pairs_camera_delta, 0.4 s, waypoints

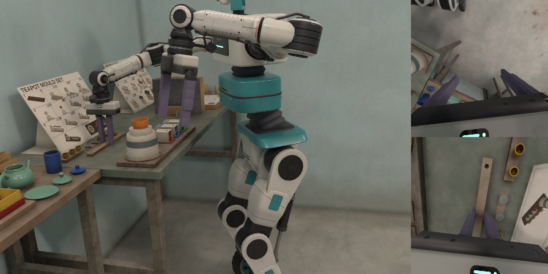R -400 20 1695, 6 96 28, -96 -2 28, 25. L -87 -53 1111, -13 97 18, 49 22 -85, 128. Base. Camera 496, -6 -96 -29

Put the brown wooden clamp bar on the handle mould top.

R: position x=+0 y=-6 z=-2 grip=-25 | base forward=+0 left=+0 turn_left=+0.0
